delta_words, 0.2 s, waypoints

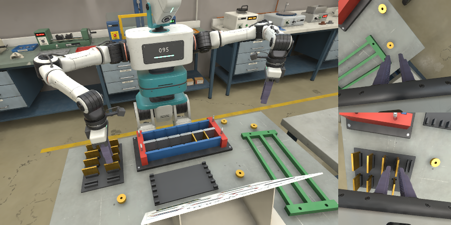R -259 561 488, 0 100 0, 24 0 -97, 23. L 422 480 740, 0 100 0, 34 0 94, 23. Base. Camera 1464, -3 59 81, 100 4 0

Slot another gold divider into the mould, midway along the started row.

R right 1 down 2 near 2 tipaway 0 L right 1 down 1 near 3 tipaway 0 B502500500
